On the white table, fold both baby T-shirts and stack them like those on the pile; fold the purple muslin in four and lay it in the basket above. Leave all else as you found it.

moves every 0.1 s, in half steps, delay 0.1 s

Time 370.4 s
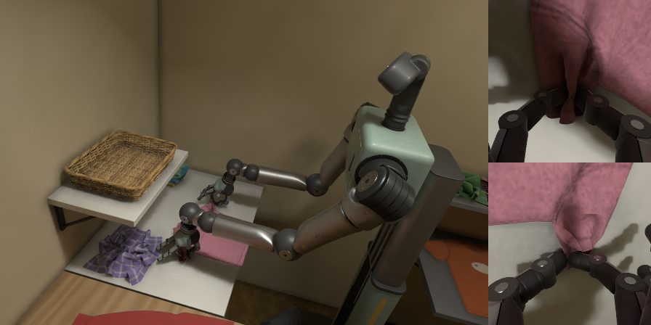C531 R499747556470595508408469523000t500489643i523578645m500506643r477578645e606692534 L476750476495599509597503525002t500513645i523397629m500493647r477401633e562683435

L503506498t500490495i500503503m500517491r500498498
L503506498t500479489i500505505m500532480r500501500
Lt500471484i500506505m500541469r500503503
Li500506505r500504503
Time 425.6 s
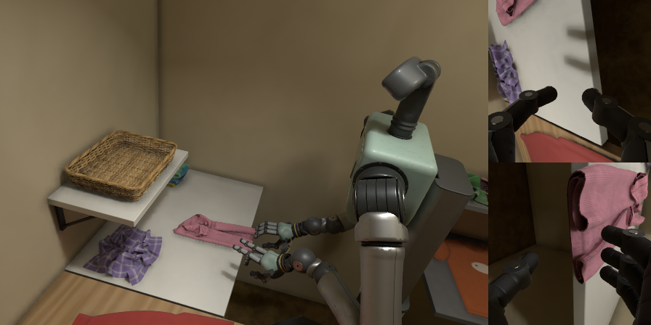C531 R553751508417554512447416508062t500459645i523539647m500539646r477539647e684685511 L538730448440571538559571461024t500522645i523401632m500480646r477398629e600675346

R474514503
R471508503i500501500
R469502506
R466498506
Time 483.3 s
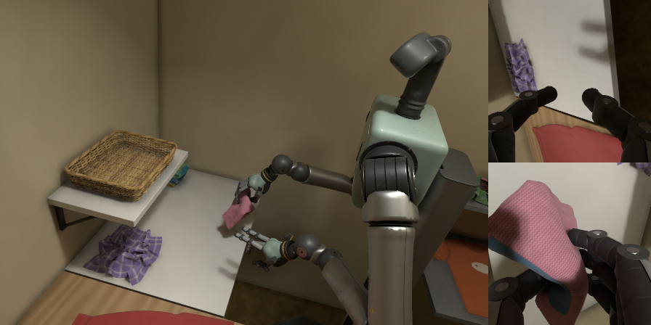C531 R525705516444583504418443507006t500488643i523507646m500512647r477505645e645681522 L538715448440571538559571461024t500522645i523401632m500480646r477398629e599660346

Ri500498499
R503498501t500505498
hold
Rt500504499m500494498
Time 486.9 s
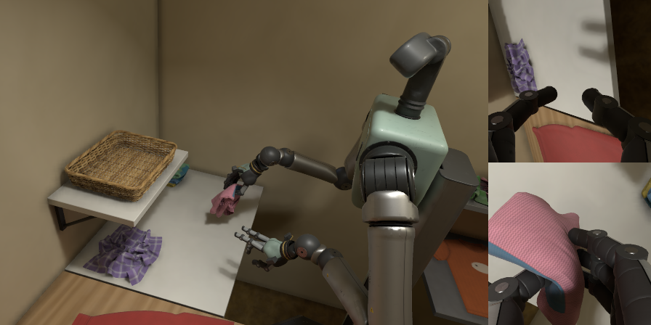C531 R514702528445583511464464586007t500485645i523508647m500511648r477508646e631679532 L538715448440571538559571461024t500522645i523401632m500480646r477398629e600660346

R487494514481532504500
R489494513482534506500
R490494515482534506500
R490494515482534506500
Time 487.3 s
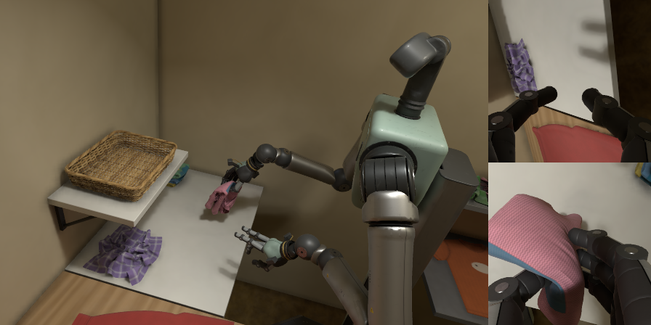C531 R511701531445583513488477597007t500485645i523508647m500511648r477508646e629679530 L538715448440571538559571461024t500522645i523401632m500480646r477398629e600660346

R489496513481534507500
R489496513481532507500
R489494513482532506500
R489494513482534506500
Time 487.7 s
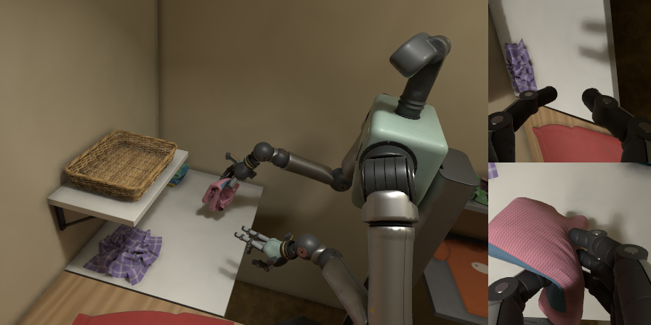C531 R508701534445583514513491599007t500485645i523508647m500511648r477508646e627679529 L538715448440571538559571461024t500522645i523401632m500480646r477398629e600660346

R487494514482534506500
R489496513482532506500
R490494515482532506500
R490494515482532506500
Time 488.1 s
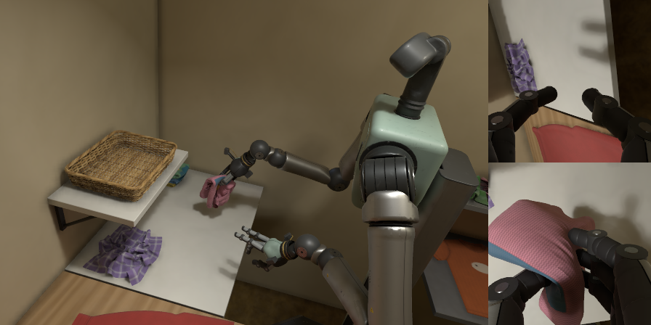C531 R505700537446583517537506593007t500485645i523508647m500511647r477508646e623679529 L538715448440571538559571461024t500522645i523401632m500480646r477398629e600660346

R489494513481534507500
R489496513481534507500
R489494513482532506500
R489494513482532506500
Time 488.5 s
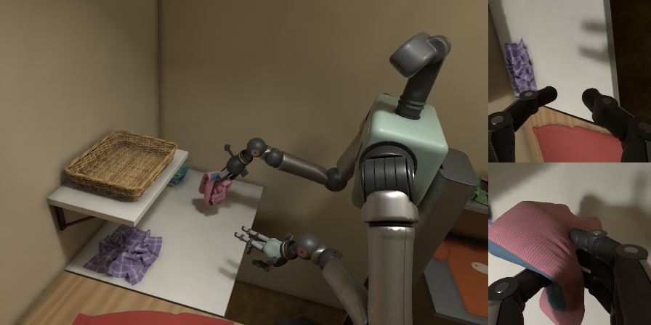C531 R502699540447583518558520579007t500485645i523508647m500511647r477508646e620678527 L538715448440571538559571461024t500522645i523401632m500480646r477398629e600660346

R491496512482530508500
R493496511483530510500
R494496510483530510500
R494494510482528513500e495500487
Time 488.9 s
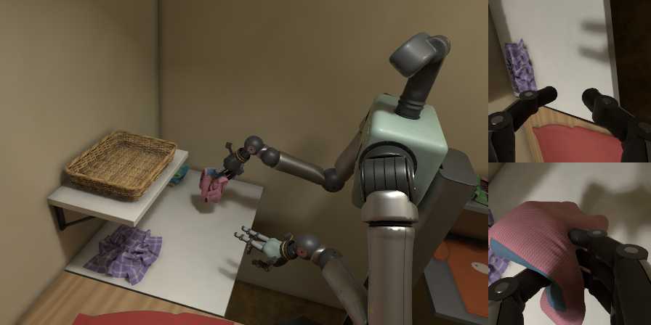C531 R500699543447582518572533560007t500485645i523508647m500511647r477508646e617678525 L538715448440571538559571461024t500522645i523401632m500480646r477398629e600660346

R494496510482528513500
R494496510484528512500
R493496508483528510500
R493496511481528511500
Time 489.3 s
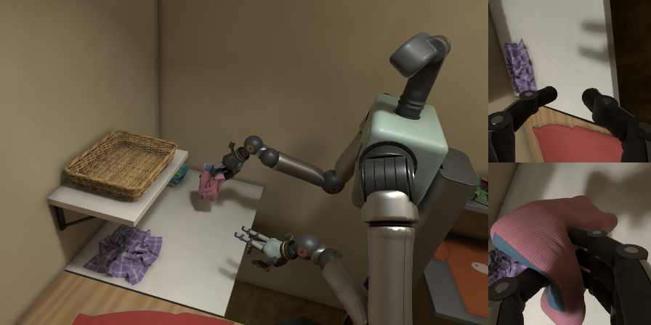C531 R498698545444580519580547538007t500485645i523508647m500511647r477508646e616678522 L538715448440571538559571461024t500522645i523401632m500480646r477398629e600660346

R493496511482526513500
R493496508484528512500
R493496508484528512500
R494496510484528512500
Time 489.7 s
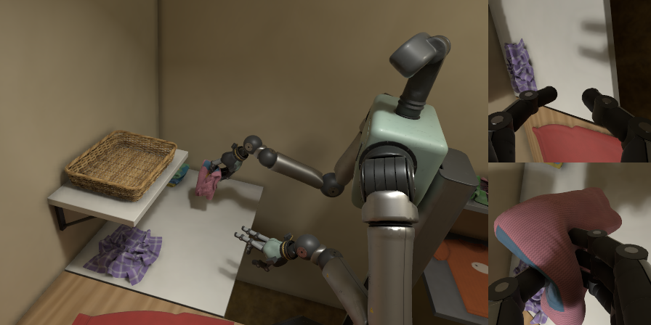C531 R496697547441578520581557514007t500485645i523508647m500510647r477508646e614678516 L538715448440571538559571461024t500522645i523401632m500480646r477398629e600660346

R494496510481528511500
R493494508481528511500e488494479
R493496508484528512500e488494484
R493496508485526511500e491496489
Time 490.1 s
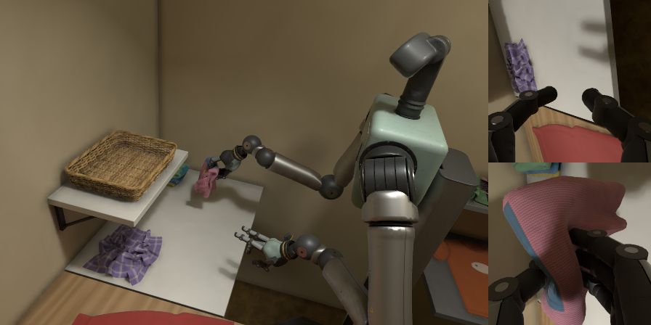C531 R494697549439576522576564489007t500485645i523508647m500510647r477508646e611677511 L538715448440571538559571461024t500522645i523401632m500480646r477398629e600659346

R497498506490516506500e494498497
hold
hold
hold
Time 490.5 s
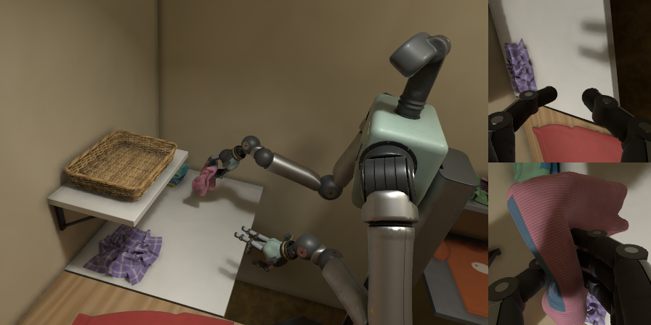C531 R493697550438575524571566475007t500485645i523508647m500510647r477508646e610676510 L538715448440571538559571462024t500522645i523401632m500480646r477398629e600659346

hold
hold
hold
hold
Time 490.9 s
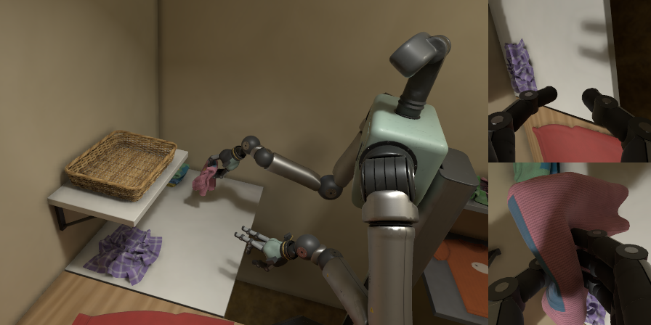C531 R493697550438575524571566475007t500485645i523508647m500510647r477508646e610676510 L538715448440571538559571462024t500522645i523401632m500480646r477398629e600659346

hold
hold
hold
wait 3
R503498501498500501500
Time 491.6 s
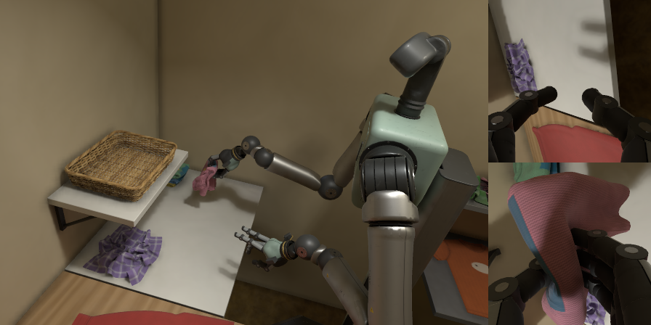C531 R493697550438575524571566476007t500485645i523508647m500510647r477508646e610676510 L538715448440571538559571461024t500522645i523401632m500480646r477398629e600659346

hold
hold
hold
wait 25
Re503502512
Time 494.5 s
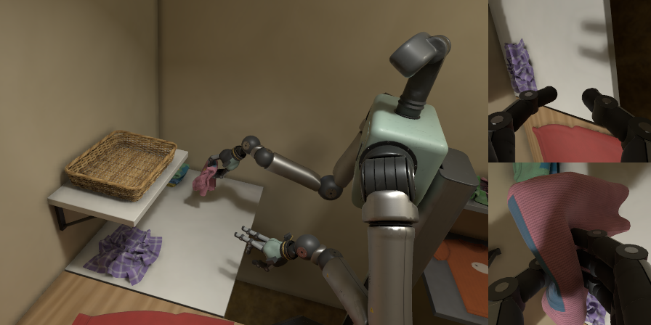C531 R493697550438575523570566475007t500485645i523508647m500510647r477508646e610676509 L538715448440571538559571461024t500522645i523401632m500480646r477398629e600659346

Re508504526
Re510504529
R501496502500500504500t500505498i500498499m500495499r500497500
R500496500502500508500t500510496i500495498m500493498r500495499
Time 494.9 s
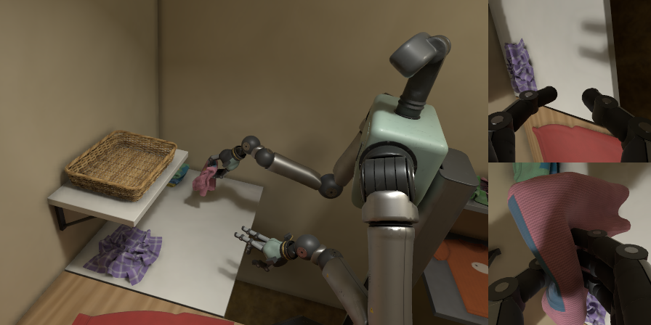C531 R493697550438575523570566475007t500485645i523508647m500510647r477508646e612677514 L538715448440571538559571462024t500522645i523401632m500480646r477398629e600659346

R498496497502500511500t500515493i500493497m500490496r500492497
R496496498502500511500t500516493i500493497
R496496498502500511500i500494497
R497496499503500512500m500489496
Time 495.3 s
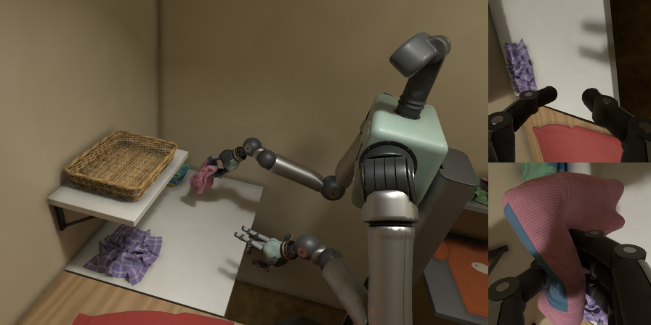C531 R492696550433570524566571476004t500488644i523505646m500510647r477503645e614678510 L538715448440571538559571461024t500522645i523401632m500480646r477398629e600659346

R497496499503500512500e511504491
R497498499503500512500
R497498499
R500498500500500504500
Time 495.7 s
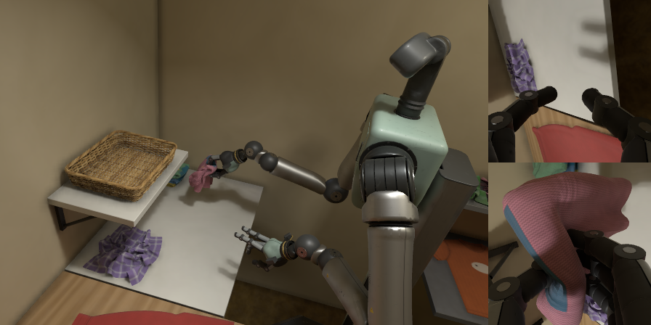C531 R490696550427564525560577477004t500488644i523504645m500510648r477503645e616678508 L538715448440571538559571461024t500522645i523401632m500480646r477398629e600660346

hold
hold
hold
hold
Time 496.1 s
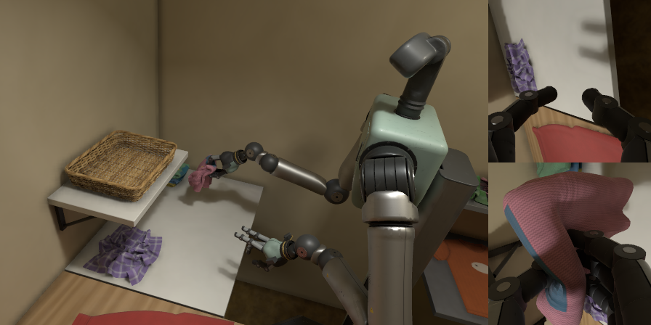C531 R490695550426563526558578477004t500488644i523504645m500510648r477503645e616678507 L538715448440571538559571462024t500522645i523401632m500480646r477398629e600660346

hold
hold
hold
hold
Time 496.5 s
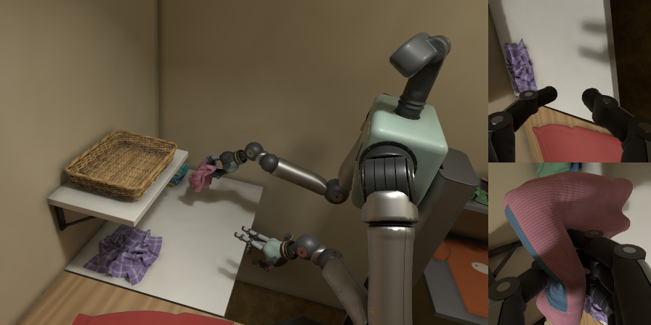C531 R490695550426563526558578477004t500488644i523504645m500510648r477503645e616678507 L538715448440571538559571461024t500522645i523401632m500480646r477398629e600660346

hold
hold
hold
hold
hold
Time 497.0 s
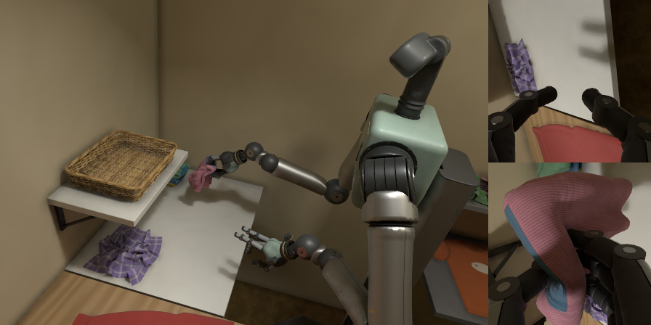C531 R490695550426563526558578477004t500488644i523504645m500510648r477503645e616678507 L538715448440571538559571461024t500522645i523401632m500480646r477398629e600660346

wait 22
Re503500517
Re505502529
hold
hold
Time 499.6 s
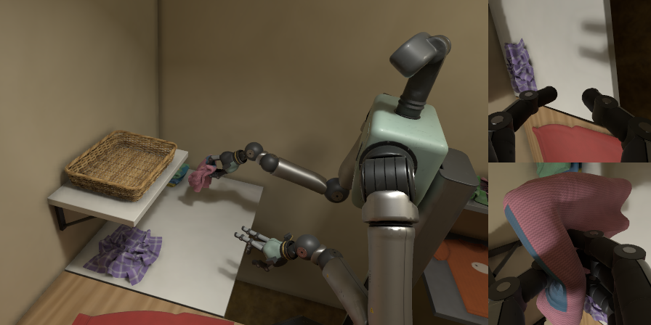C531 R490695549426563526559578477004t500488644i523504645m500510648r477503645e617679510 L538715448440571538559571462024t500522645i523401632m500480646r477398629e600659346

hold
hold
B504501498
B514501494
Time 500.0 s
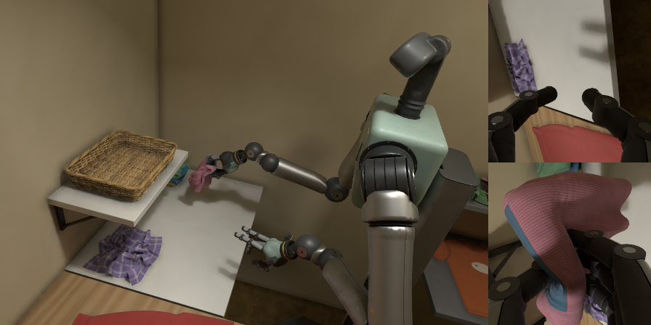C531 R490695550426563526559578477004t500488644i523504645m500510648r477503645e617679510 L538715448440571538559571461024t500522645i523401632m500480646r477398629e600659346

B526502489
B537504484
B546505480
B552505478
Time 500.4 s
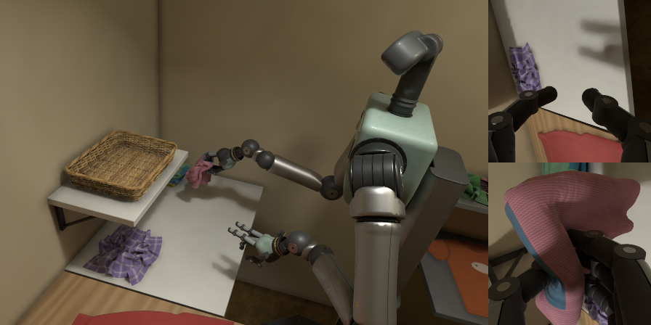C531 R485695556427562528557578476004t500489644i523504645m500510648r477503645e610679514 L530715453441570540558571460024t500522645i523401632m500480646r477398629e587659350

B555505477
B556505476
B556505475
B553505477
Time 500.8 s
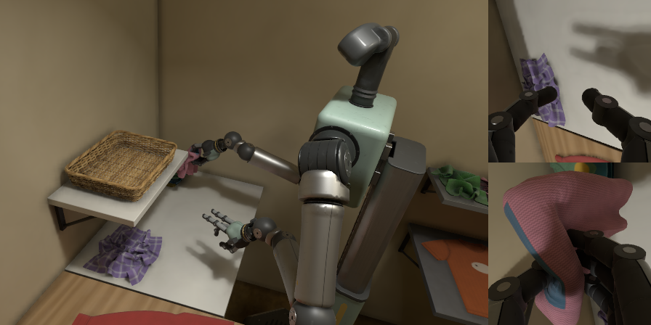C531 R468696574429563533556578472004t500489644i523504645m500510648r477503645e591679522 L506715468444571544555571456024t500522645i523401632m500480646r477398629e557659360

B547504479
B539503483
B529503487
B518502492
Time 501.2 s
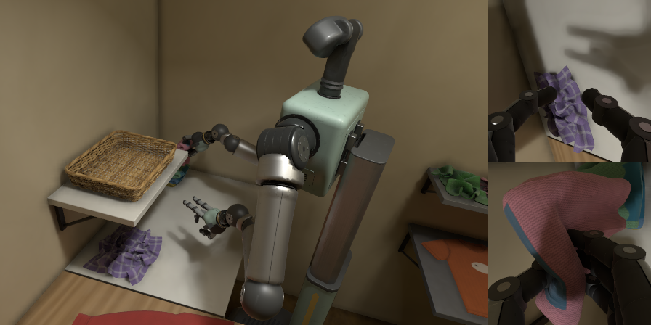C531 R456696590432563537554578468004t500489644i523504645m500511648r477503645e576679531 L487716482447571547552571452024t500522645i523401632m500480646r477398629e532659371

B507501497
hold
hold
hold
